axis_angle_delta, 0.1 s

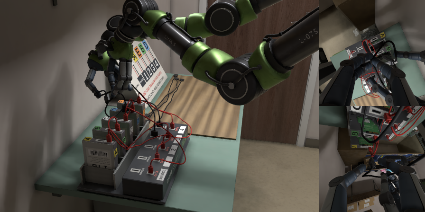R 736 -46 276, -35 67 -65, -92 -38 9, 54, tips 0 -22 145, 12 21 146, -12 76 144. L 688 -19 304, 6 29 -96, 86 -50 -9, 0, tips 0 7 146, 12 -6 147, -12 -4 147. Base. Camera 310 856 690, 25 -87 -43, -96 -27 -2

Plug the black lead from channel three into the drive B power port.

right position: -0.2 0.2 -0.1; gripper: 5.5; thumb: 0.0 0.0 0.0; index: 0.0 0.0 0.0; middle: 0.0 0.2 -0.1
left position: 0.0 0.0 0.0; gripper: 0.0; thumb: 0.0 -1.1 -0.5; index: 0.0 1.0 -0.4; middle: 0.0 0.7 -0.3
base: 0.0 0.0 0.0
